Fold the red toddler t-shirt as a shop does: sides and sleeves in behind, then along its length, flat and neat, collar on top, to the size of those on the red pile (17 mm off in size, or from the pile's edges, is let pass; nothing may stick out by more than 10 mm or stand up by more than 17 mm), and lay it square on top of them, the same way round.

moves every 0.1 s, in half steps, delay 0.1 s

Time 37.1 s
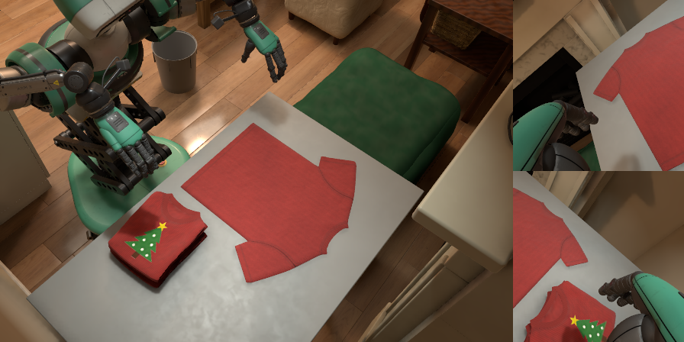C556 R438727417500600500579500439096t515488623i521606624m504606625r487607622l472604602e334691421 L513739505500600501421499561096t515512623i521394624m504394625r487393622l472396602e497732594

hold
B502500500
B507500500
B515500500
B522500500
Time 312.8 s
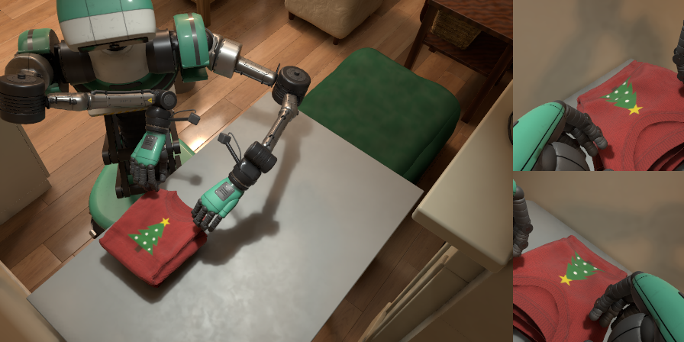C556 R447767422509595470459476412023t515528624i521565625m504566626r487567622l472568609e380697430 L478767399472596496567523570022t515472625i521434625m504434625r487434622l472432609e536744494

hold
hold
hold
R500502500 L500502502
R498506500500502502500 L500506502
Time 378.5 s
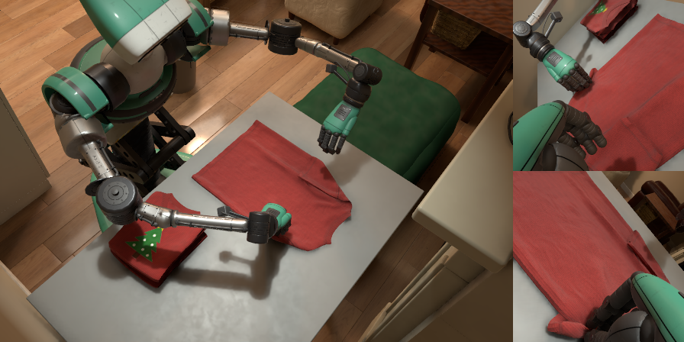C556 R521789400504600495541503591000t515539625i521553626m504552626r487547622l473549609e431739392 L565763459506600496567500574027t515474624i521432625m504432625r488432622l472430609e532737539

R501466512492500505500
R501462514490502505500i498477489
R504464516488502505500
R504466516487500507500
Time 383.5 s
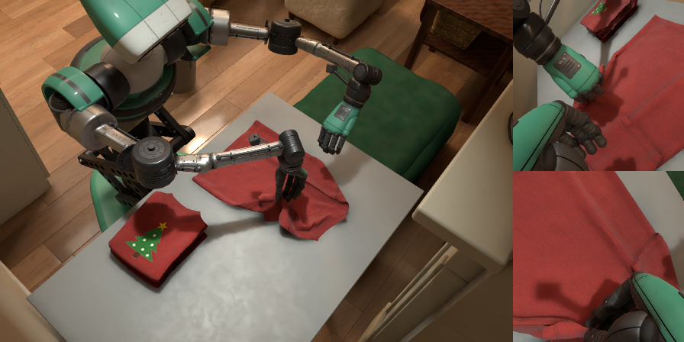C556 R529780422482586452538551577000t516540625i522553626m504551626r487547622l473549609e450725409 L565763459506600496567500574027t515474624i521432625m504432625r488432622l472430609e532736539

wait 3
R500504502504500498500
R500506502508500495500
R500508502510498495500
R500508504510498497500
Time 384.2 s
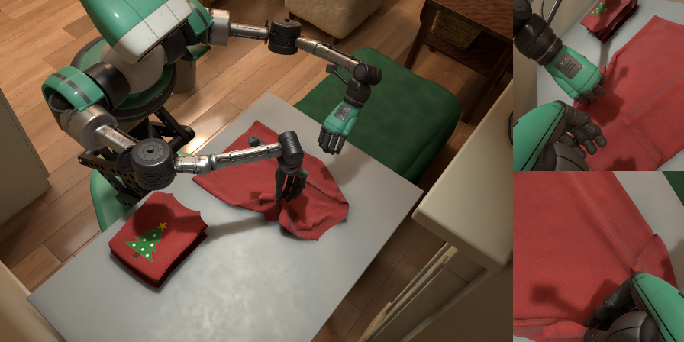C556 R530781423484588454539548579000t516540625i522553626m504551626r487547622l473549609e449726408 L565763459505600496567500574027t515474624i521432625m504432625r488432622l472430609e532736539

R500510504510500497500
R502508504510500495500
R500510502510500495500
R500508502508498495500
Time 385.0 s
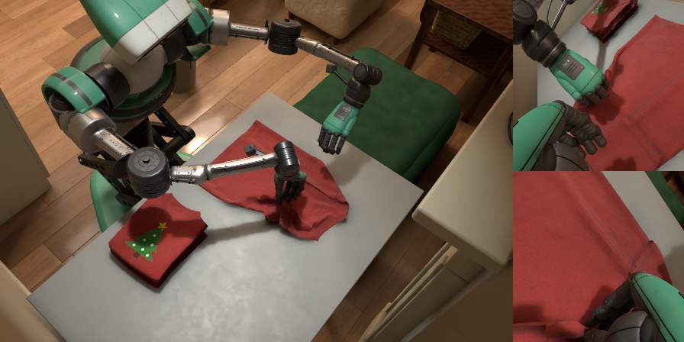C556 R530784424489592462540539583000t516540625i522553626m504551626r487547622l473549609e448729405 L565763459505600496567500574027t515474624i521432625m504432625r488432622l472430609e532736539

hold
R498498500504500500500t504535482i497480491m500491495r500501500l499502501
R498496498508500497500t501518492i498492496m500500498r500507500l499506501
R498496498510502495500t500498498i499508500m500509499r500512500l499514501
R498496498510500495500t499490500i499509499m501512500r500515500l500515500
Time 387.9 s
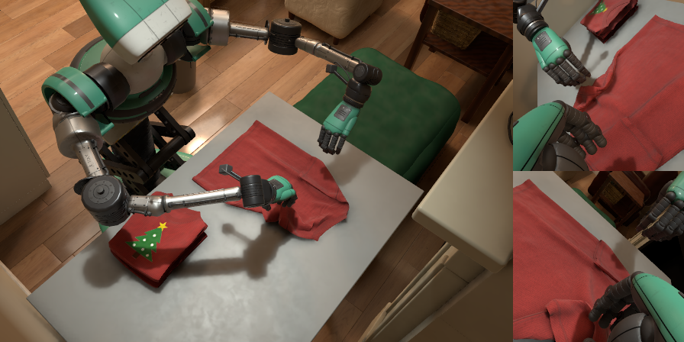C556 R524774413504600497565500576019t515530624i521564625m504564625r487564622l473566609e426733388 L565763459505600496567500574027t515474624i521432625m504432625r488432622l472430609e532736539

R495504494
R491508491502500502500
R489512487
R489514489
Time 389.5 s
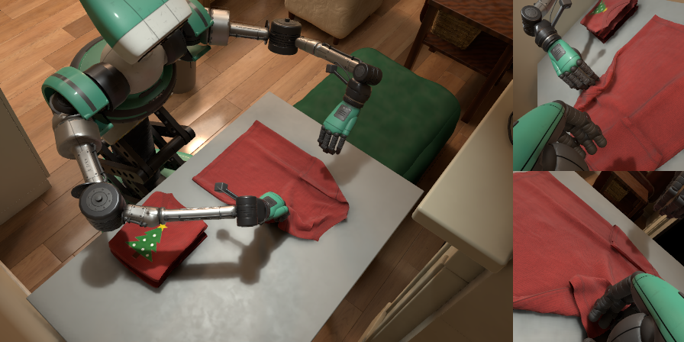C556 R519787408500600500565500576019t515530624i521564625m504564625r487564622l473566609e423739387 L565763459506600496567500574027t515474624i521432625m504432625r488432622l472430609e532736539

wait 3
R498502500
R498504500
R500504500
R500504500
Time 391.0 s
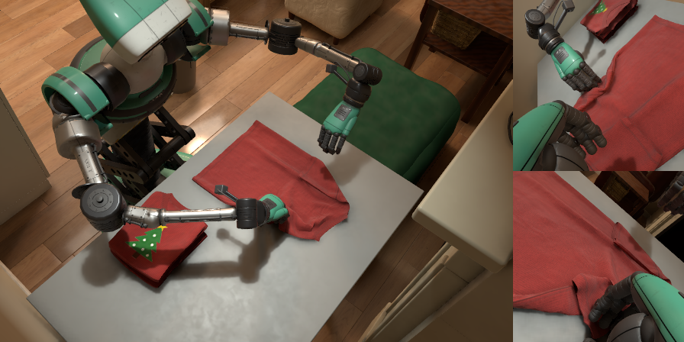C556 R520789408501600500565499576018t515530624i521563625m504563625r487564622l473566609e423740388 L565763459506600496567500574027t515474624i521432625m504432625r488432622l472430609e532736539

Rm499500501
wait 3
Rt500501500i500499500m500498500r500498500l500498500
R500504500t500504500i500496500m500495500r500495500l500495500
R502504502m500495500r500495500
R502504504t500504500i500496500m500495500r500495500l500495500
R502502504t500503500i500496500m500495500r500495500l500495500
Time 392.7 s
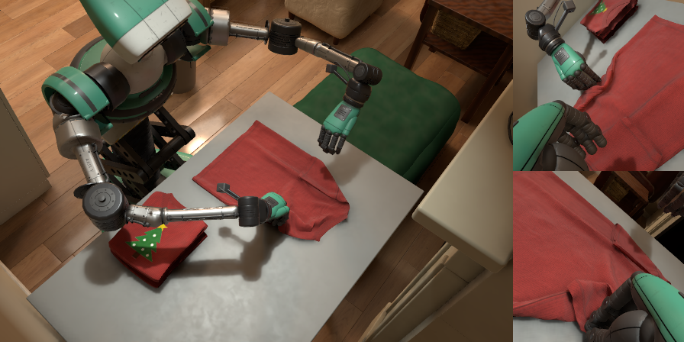C556 R521789410501600500565499576000t514542625i522549625m504548625r487547622l472550609e424741388 L565763459506600496567500574027t515474624i521432625m504432625r488432622l472430609e532737539

Rt502521491i498490496m501494497
Rt505533483i497483492m501491495
Rt506536479i497479490m501490494
Rt506534480
Rt505532481
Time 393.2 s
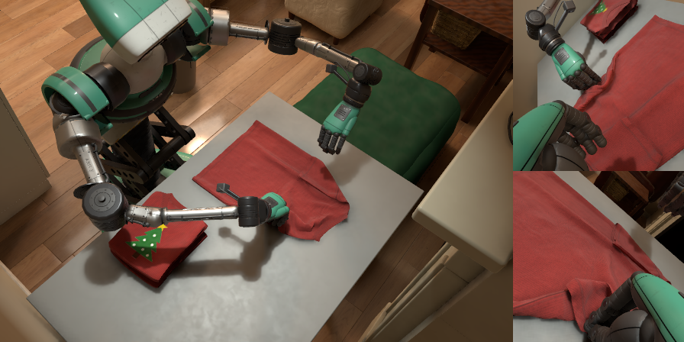C556 R521790410501600500565500576000t513547623i522548625m504547625r487547622l472549609e424741388 L565763459506600496567500574027t515474624i521432625m504432625r488432622l472430609e532737539

Rt506532482
R498500498
R498492496
R497484492498498500500
R497478490
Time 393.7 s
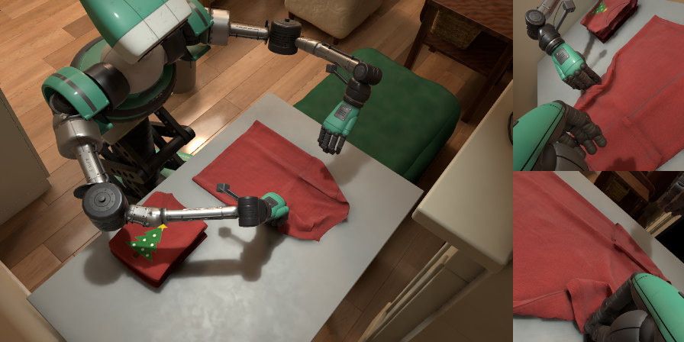C556 R520788409500600500565500576000t513548623i522548625m503547625r487547622l472549609e424740388 L565763459505600496567500574027t515474624i521432625m504432625r488432622l472430609e532737539

R495478488498498498500
R495484487498496498500
R494488485498496498500
R494490481498496498500
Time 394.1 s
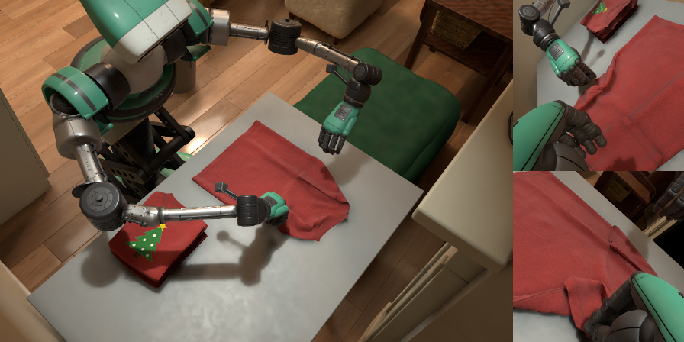C556 R519785406501600498563500578000t513548623i522548625m503547625r487547622l472549609e423739387 L565763459506600496567500574027t515474624i521432625m504432625r488432622l472430609e532736539

R491490477498494498500t502496501i499501500m501501500r500502500
R491490477498494498500i499502500m501503500r500504500l500503500
R491492475498494498500i499501500
R493494473498496498500t502508497i499494498m500500499
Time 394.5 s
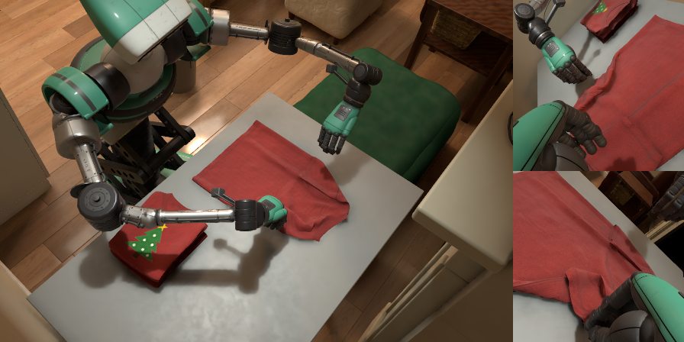C556 R518783402503600497560501580000t514544624i522552626m504549625r487549622l472551609e422738387 L565763459506600496567500574027t515474624i521432625m504432625r488432622l472430609e532736539

R493496473498496498500t502512495i499492497m500498498
R491496475t501505498i500495498m500500499
R491496475498496498500t501500499i500498499m500501500
R493498475
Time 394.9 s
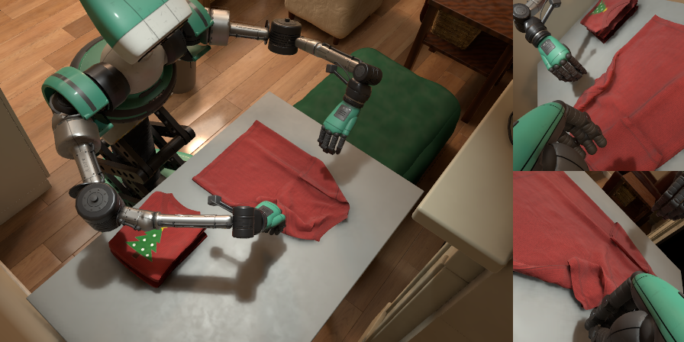C556 R517782396504600496558501581000t514546623i522552626m503550625r487551622l472552609e421738386 L565763459505600496567500574027t515474624i521432625m504432625r488432622l472430609e532736539

R496498478
R497500488500498500500
hold
hold
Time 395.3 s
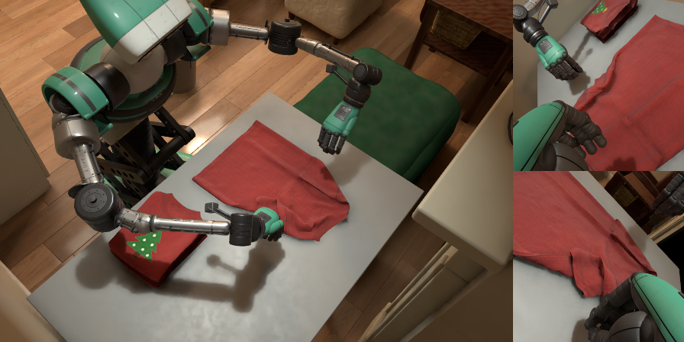C556 R516782393505600495557501582000t514545623i522552626m503550625r487551622l472552609e421738387 L565763459506600496567500574027t515474624i521432625m504432625r488432622l472430609e532736539

Rt500501500
R503498506
R506498517500502502500e502494502
R507498527502504502500t500501499e504490500
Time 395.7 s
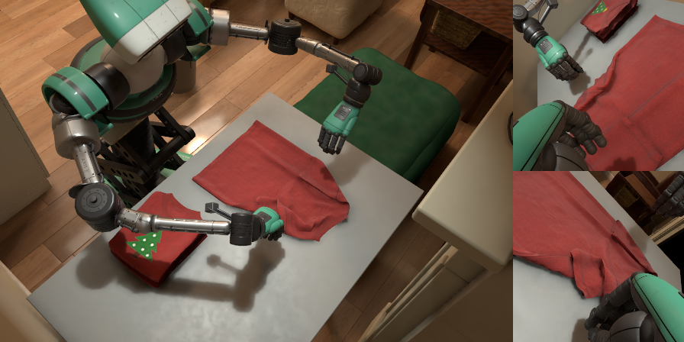C556 R516782394504600496557501582000t514544623i522552626m503550625r487551622l472552609e422738387 L565763459506600496567500574027t515474624i521432625m504432625r488432622l472430609e532736539

R509500531502504502500e504496502
R509500531502506502500
R510500533502506502500
R510498535504506504500i500499500
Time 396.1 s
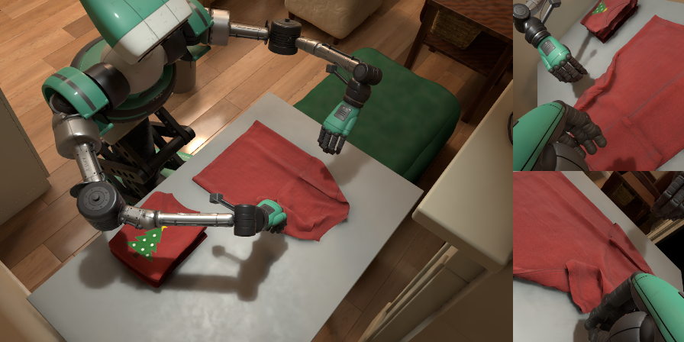C556 R518782401503600497560501580000t514544622i522552626m503550625r487551622l472552609e422738387 L565763459506600496567500574027t515474624i521432625m504432625r488432622l472430609e532737539

R510500533504506504500
R509500529502506502500
R507500523502504502500
R504504522502504502500
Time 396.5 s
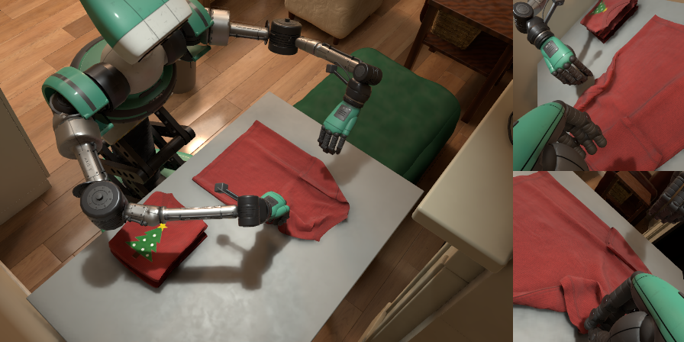C556 R520782407501600499563500578000t514544622i522552626m503550625r487551622l472552609e424738388 L565763459506600496567500574027t515474624i521432625m504432625r488432622l472430609e532737539

R504512518502504502500i500498499
R503520514
R503524512500502500500
R501522508
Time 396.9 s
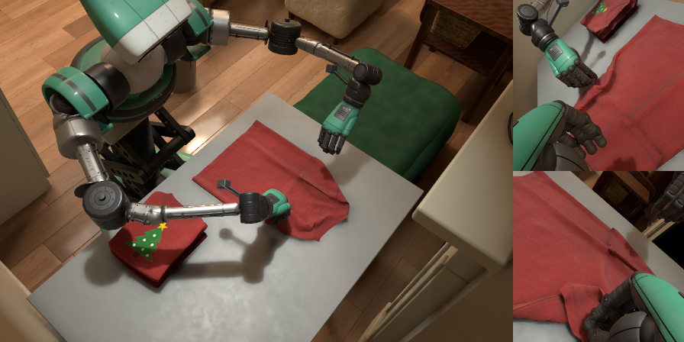C556 R521786410500600500565500576000t514544622i523552626m503550625r487551622l472552609e425739388 L565763459505600496567500574027t515474624i521432625m504432625r488432622l472430609e532737539

R498512504
Rt501506499i499493498m500495500r500496500l501496500
R500500500t502520493i498486495m501491498
Rt504531484i496480490m502488495
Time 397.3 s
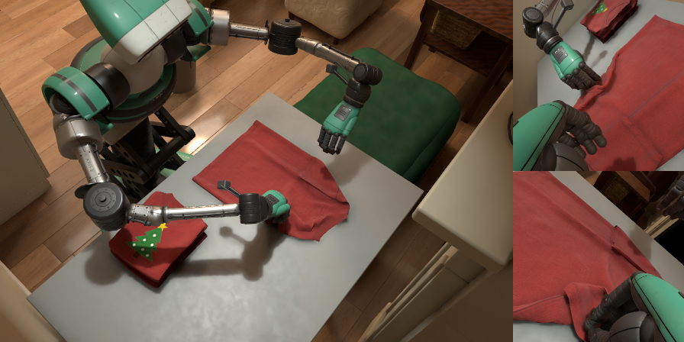C556 R521788410500600500565500576000t514546623i524550626m503548626r487548622l472550609e425740388 L565763459506600496567500574027t515474624i521432625m504432625r488432622l472430609e532737539

Rt505532482i495480490m502489494l500499500
Ri495483491
Rt506525485i497483491
R498500500
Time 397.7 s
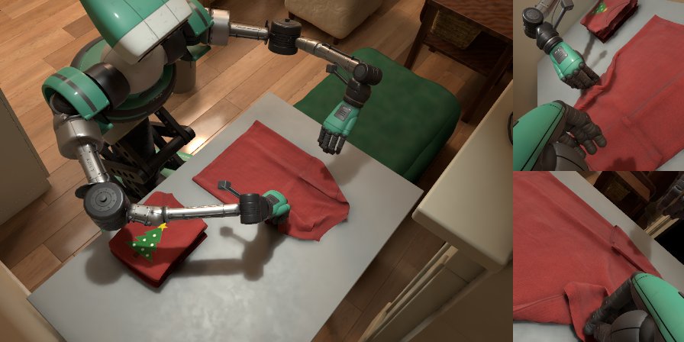C556 R521788410500600500565500576000t513553620i521547624m503548626r487547622l472549609e425740388 L565763459506600496567500574027t515474624i521432625m504432625r488432622l472430609e532737539

R498502500t506525486i497481491
R500504500
R500504500
R500504500
Rt506525485
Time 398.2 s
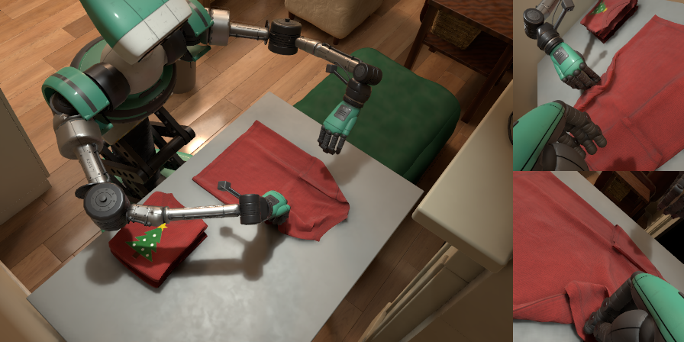C556 R521789410500600500565500576000t513553621i522548625m503548626r487547622l472549609e425741388 L565763459505600496567500574027t515474624i521432625m504432625r488432622l472430609e532737539

R500504500
hold
R498504502
R498504500
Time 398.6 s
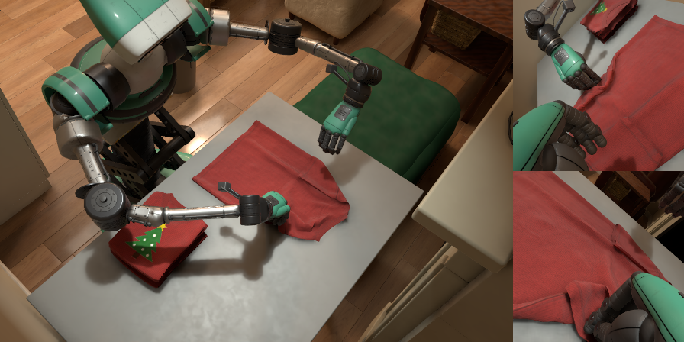C556 R521789410500600500565500576000t514553621i522547625m503548626r487547622l472549609e425741388 L565763459506600496567500574027t515474624i521432625m504432625r488432622l472430609e532737539

hold
R500502500
hold
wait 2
R497502494
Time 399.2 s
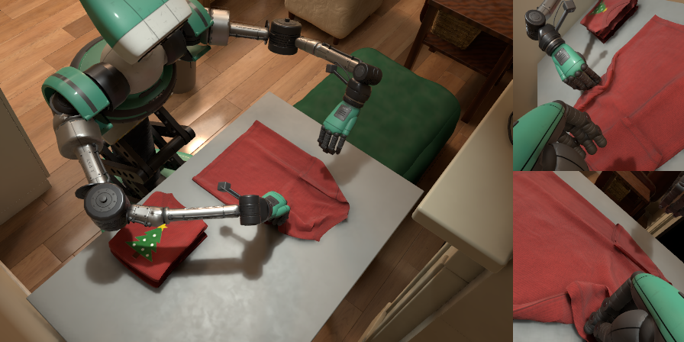C556 R521789410500600500565500576000t514553621i522547625m503548626r487547622l472549609e425741388 L565763459506600496567500574027t515474624i521432625m504432625r488432622l472430609e532737539

R495502488500498500500
R494504483500494500500
R494504479500494500500
R493502477500494500500
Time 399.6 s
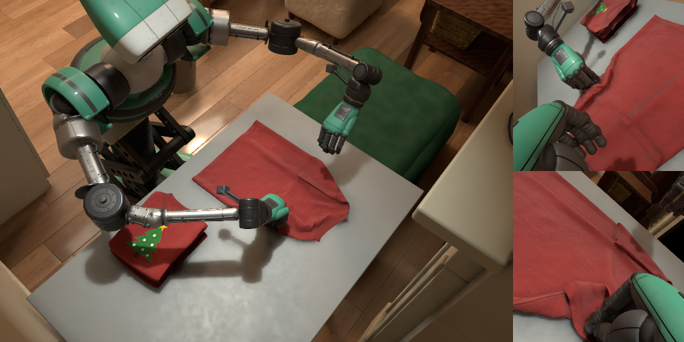C556 R520790408500600500563500578000t514553621i522548625m503548626r487547622l472549609e424742388 L565763459506600495567500574027t515474624i521432625m504432625r488432622l472430609e532737539

R493502475500494500500
R493502475500492500500
R493502475500492500500
R491502475500492500500
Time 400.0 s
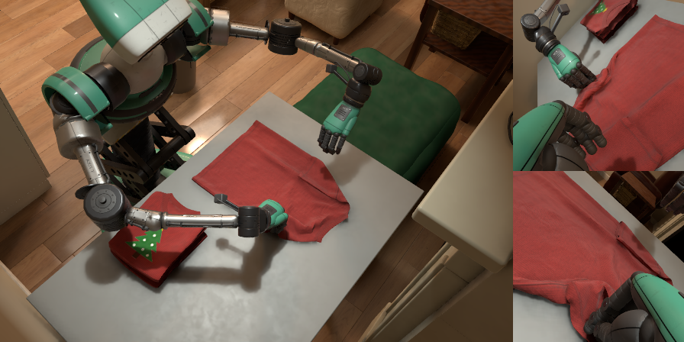C556 R519790403500600500559500581000t514553621i522547625m503548626r487547622l472549609e425742389 L565763459506600495567500574027t515474624i521432625m504432625r488432622l472430609e532737539

R491502475500492500500
R493504475500494502500
R493502477500494502500
R494502479498494500500
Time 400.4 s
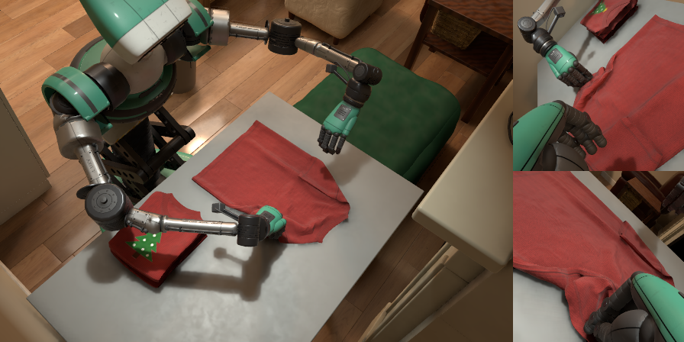C556 R517790398500600500554500584000t514553621i522547625m503548626r487547622l472549609e426742389 L565763459506600495567500574027t515474624i521432625m504432625r488432622l472430609e532737539

R494504483498494500500
R497504488
hold
hold
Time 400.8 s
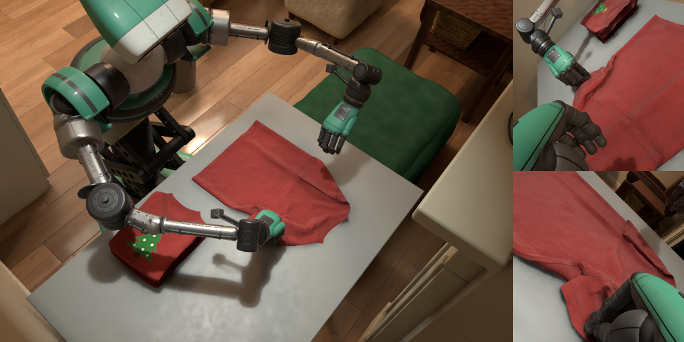C556 R517790396500600500553500585000t514553621i522547625m503548626r487547622l472549609e426742389 L565763459506600495567500574027t515474624i521432625m504432625r488432622l472430609e532737539

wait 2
R499504494
R499502488500498500500
R496502484
R498504482500498500500
R498504478500498500500
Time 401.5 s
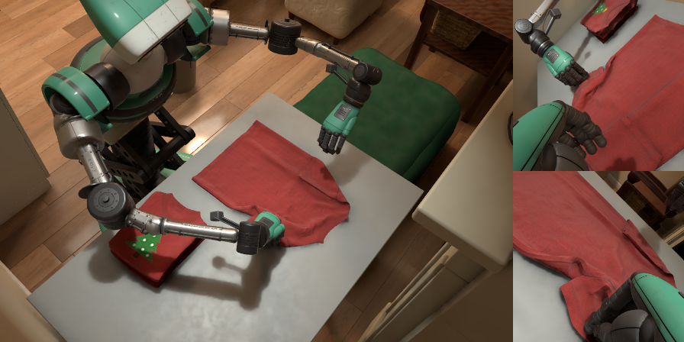C556 R516790393500600500552500586000t514553621i522547625m503548626r487547622l472549609e427742390 L565763459506600495567500574027t515474624i521432625m504432625r488432622l472430609e532737539

R497502476
R497502474500498500500
R497504472500496500500
R497502472
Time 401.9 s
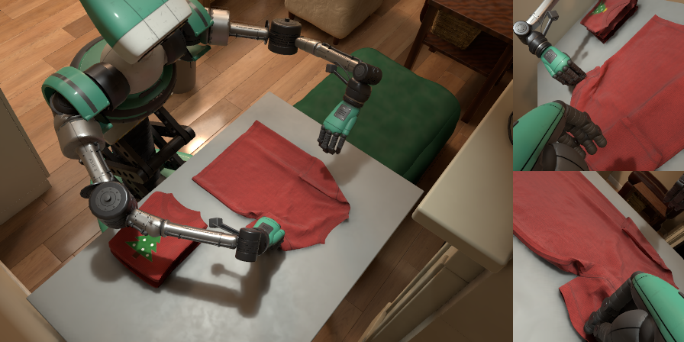C556 R516790389500600500550500586000t514553621i522548625m503548626r487547622l472549609e428742390 L565763459506600495567500574027t515474624i521432625m504432625r488432622l472430609e532737539

R497502472500496500500
R497504470
R497502470500496500500
R497502472
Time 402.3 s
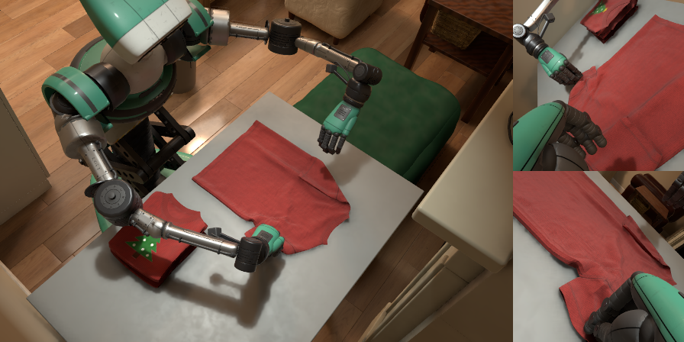C556 R515790384500600501548499588000t514554621i522548625m503548626r487547622l472549609e431741392 L565763459506600495567500574027t515474624i521432625m504432625r488432622l472430609e532737539

R497504474498496500500
R497504476
R495504476
R498502478500498500500
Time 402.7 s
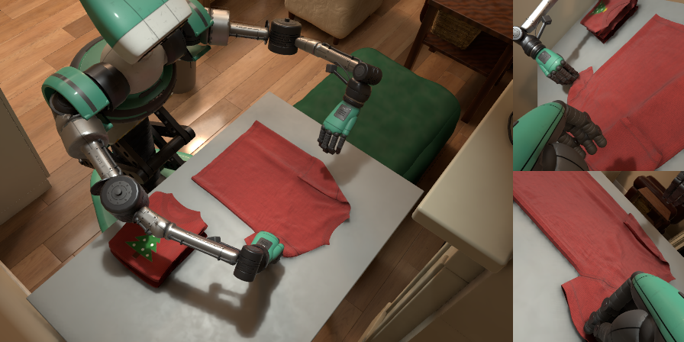C556 R515790379500600500546500589000t514554621i522548625m503548626r487547622l472549609e435740394 L565763459506600495567500574027t515474624i521432625m504432625r488432622l472430609e532737539

R498502478
R498504484500498500500
R499504490
hold
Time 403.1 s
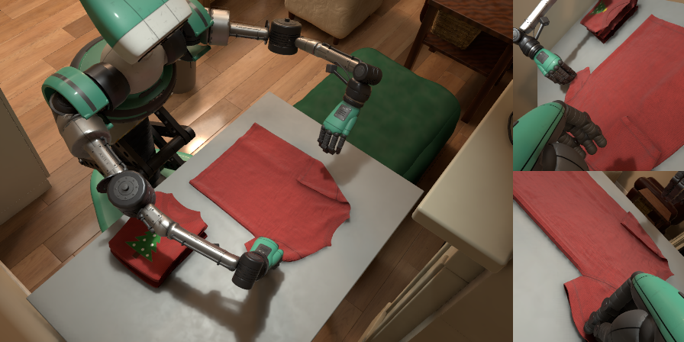C556 R515790376501600501545499589000t514554621i522548625m503548626r487547622l472549609e438739397 L565763459506600495567500574027t515474624i521432625m504432625r488432622l472430609e532737539

hold
hold
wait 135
L491502489
L482506478500498500500
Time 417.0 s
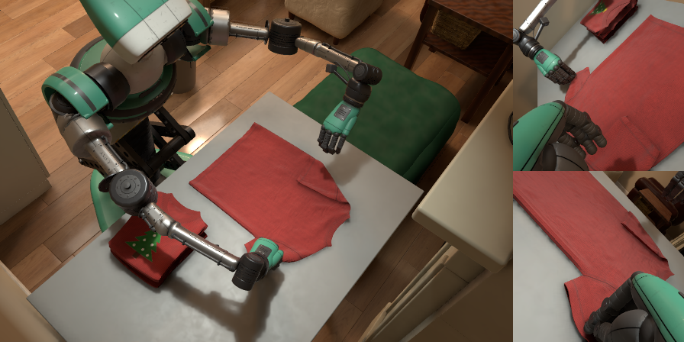C556 R515790375500600501545499589000t514554621i522548625m503548626r487547622l472549609e439739397 L565763459506600495567500574027t515474624i521432625m504432625r488432622l472430609e532737539

L477508472500496500500
L477510472500494500500
L475512473500494502500
L475516471500494502500e498506498
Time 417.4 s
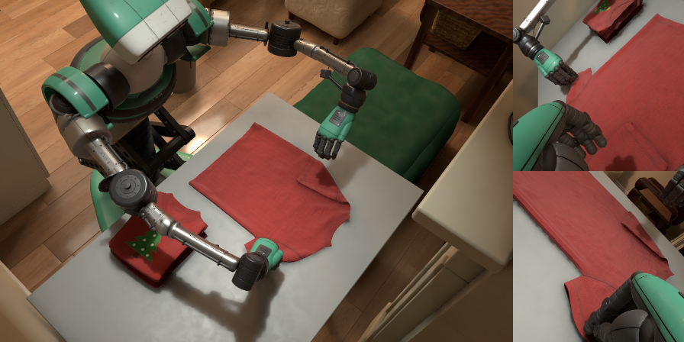C556 R515790375500600501545499589000t514554621i522548625m503548626r487547622l472549609e439739397 L560765453506600496565500576027t515474624i521432625m504432625r488432622l472430609e532738538

L475518471500494502500e500502496
L477518472500494500500
L477522474498492500500
L479526474498492500500
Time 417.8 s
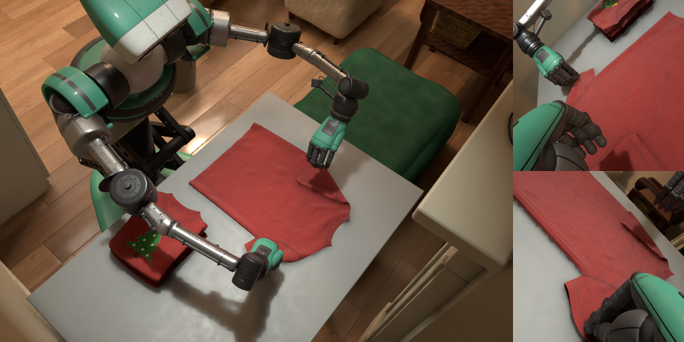C556 R515790375500600501545499589000t514554621i522548625m503548626r487547622l472549609e439739397 L554769447505600496561500579027t515474624i521432625m504432625r488432622l472430609e532740537

L482528478500494502500
L484528480500494502500
L486528483500494500500
L491528489500494500500
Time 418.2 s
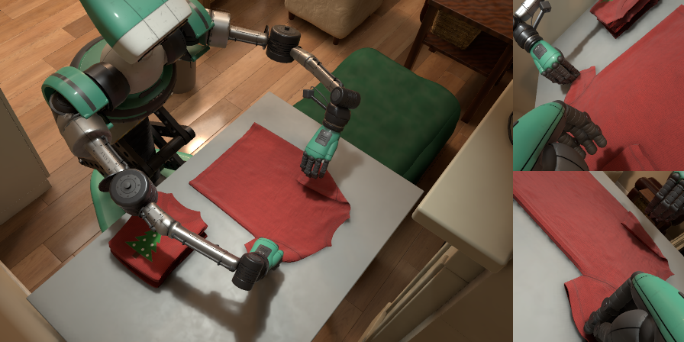C556 R515790375500600501545499589000t514554621i522548625m503548626r487547622l472549609e439739397 L551774443504600496558501582027t515474624i521432625m504432625r488432622l472430609e531743536

L495528492500494502500
L495528494
L495530494500496502500
L497528494
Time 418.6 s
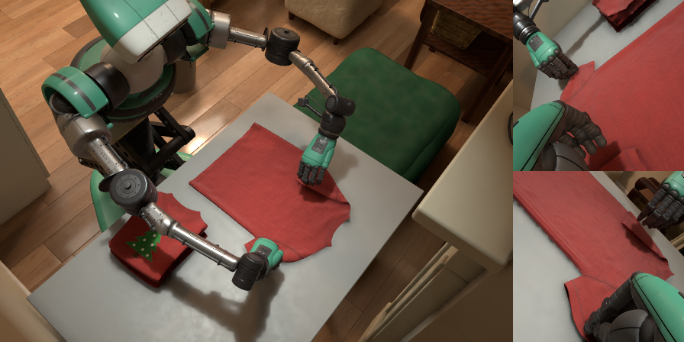C556 R515790375500600501545499589000t514554621i522548625m503548626r487547622l472549609e439739397 L550781442503600497555501584027t515474624i521432625m504432625r488432622l472430609e531745537

L498528496502498500500
L500526498
L500518500
L500506500500500502500
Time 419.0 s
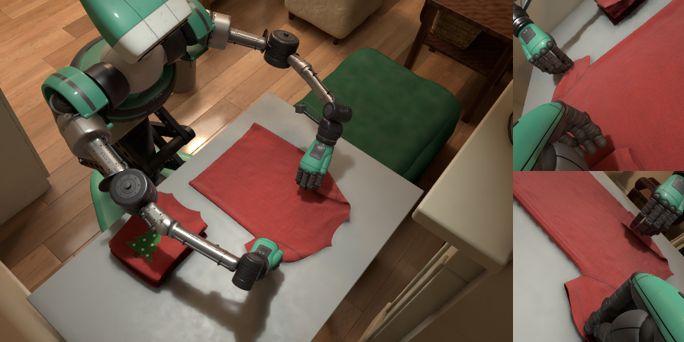C556 R515790375500600501545499589000t514554621i522548625m503548626r487547622l472549609e439739397 L549785441503600498554500584027t515474624i521432625m504432625r488432622l472430609e530747536

L500500500
hold
hold
hold
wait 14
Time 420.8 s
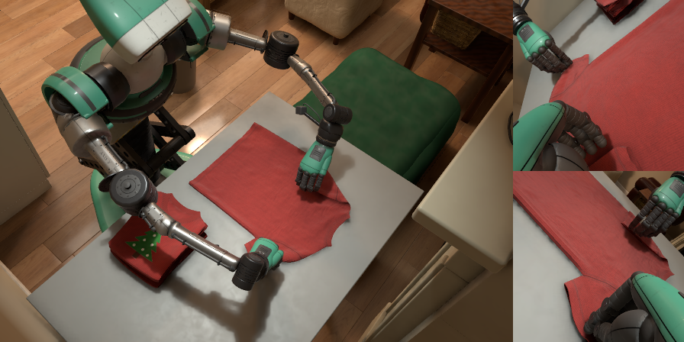C556 R515790375500600501545499589000t514554621i522548625m503548626r487547622l472549609e439739397 L549786441502600498554501584027t515474624i521432625m504432625r488432622l472430609e530747536

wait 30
L500502498
L500506498
L500508498502498502500
L500508498
L500506496
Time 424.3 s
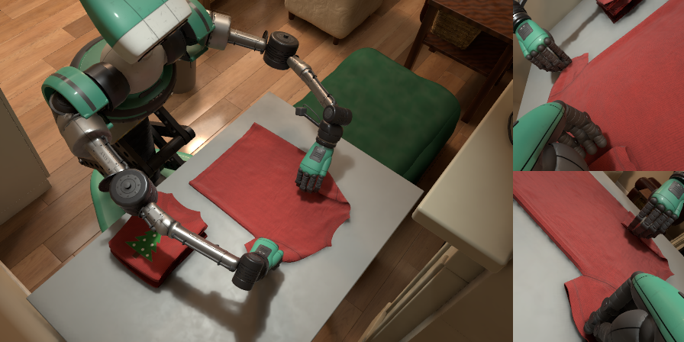C556 R515790375500600501545499589000t514554621i522548625m503548626r487547622l472549609e439739397 L549787441502600499553500585027t515474624i521432625m504432625r488432622l472430609e530748536

L500506496
hold
hold
hold
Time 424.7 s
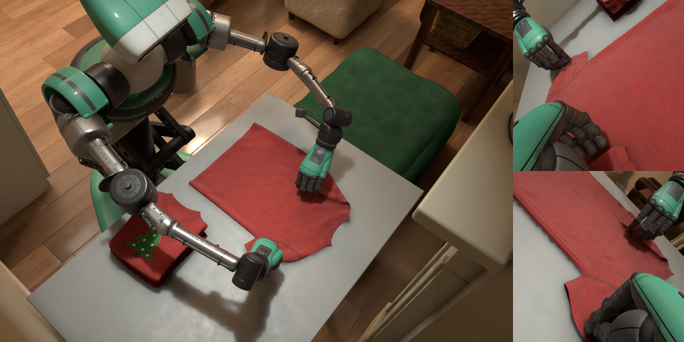C556 R515790375500600501545499589000t514554621i522548625m503548626r487547622l472549609e439739397 L549788440502600499553500585027t515474624i521432625m504432625r488432622l472430609e530748535

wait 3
L500502500
L500504500
L500504500
L500504500
L500504498
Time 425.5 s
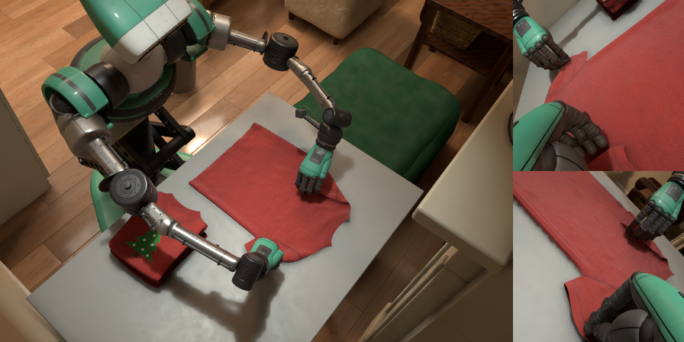C556 R515790375500600501545499589000t514554621i522548625m503548626r487547622l472549609e439739397 L549789441502600499553500585027t515474624i521432625m504432625r488432622l472430609e530748535

L500504498
L500504498
L500504500
L500504500
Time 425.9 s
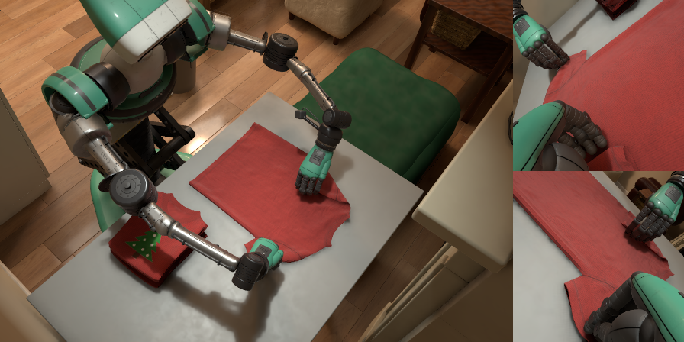C556 R515790375500600500545499589000t514554621i522548625m503548626r487547622l472549609e439739397 L549789440502600498553500585027t515474624i521432625m504432625r488432622l472430609e530749535

Lt501496499r500504500l500504500
L500504500t501492499i500503500m500502500
Lt501487497i500505499m500503499
Lt501488497i500505499m500503499l500502500
Lt501494499m500503500r500502500l500502500
